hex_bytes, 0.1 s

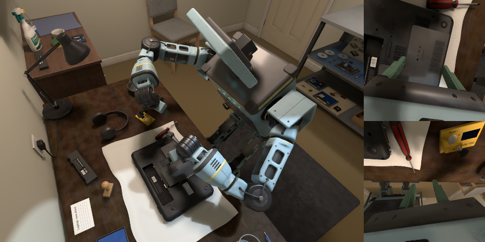R -84 795 763, 30 86 40, -80 0 61, 42. L -5 857 524, -19 92 33, 85 -1 53, 92. Base. Camera 923, 1 75 66, 100 -2 0

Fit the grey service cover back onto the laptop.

8008008008008008009F37F781281C7E781881330E800800800
